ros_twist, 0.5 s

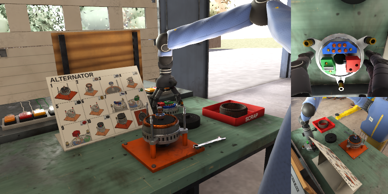R 883 -130 849, 0 1 -100, 0 100 1, 151, tips 0 -87 177, 15 86 178, -15 86 178. Base. Camera -76 459 1207, 87 -42 -26, -45 -89 -6

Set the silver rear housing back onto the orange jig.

twist: {linear: {x: -0.001, y: 0.001, z: 0.000}, angular: {x: 0.00, y: 0.00, z: 0.00}}
gripper: {position: 0.129}
thumb: {thumb_x: 0.000, thumb_y: 0.024, thumb_z: 0.000}
index: {index_x: 0.000, index_y: -0.023, index_z: 0.000}
middle: {middle_x: 0.000, middle_y: -0.023, middle_z: 0.000}
cmd_vel: {linear: {x: 0.000, y: 0.000}, angular: {z: 0.000}}
